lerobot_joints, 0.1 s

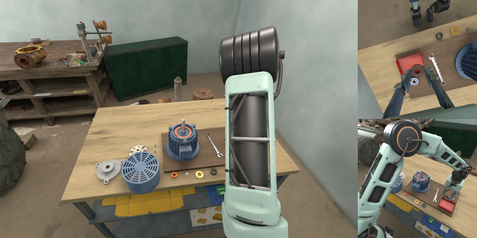R joints 3 39 -30 93 22 54 -41, 512 -218 139, -1 0 -100, -1 100 0, 39. Torso joints 384. Base. Head -7 40. Camera 4 125 710, 76 -9 -65, -11 -99 0
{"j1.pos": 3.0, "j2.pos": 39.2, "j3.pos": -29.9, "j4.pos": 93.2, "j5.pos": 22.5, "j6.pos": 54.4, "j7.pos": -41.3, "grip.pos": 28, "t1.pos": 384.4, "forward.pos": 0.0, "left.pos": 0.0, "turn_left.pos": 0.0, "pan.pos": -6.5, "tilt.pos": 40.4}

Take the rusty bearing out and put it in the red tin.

{"j1.pos": 5.9, "j2.pos": 42.3, "j3.pos": -28.5, "j4.pos": 93.4, "j5.pos": 23.6, "j6.pos": 50.8, "j7.pos": -43.9, "grip.pos": 21, "t1.pos": 384.5, "forward.pos": 0.0, "left.pos": 0.0, "turn_left.pos": 0.0, "pan.pos": -6.5, "tilt.pos": 40.3}
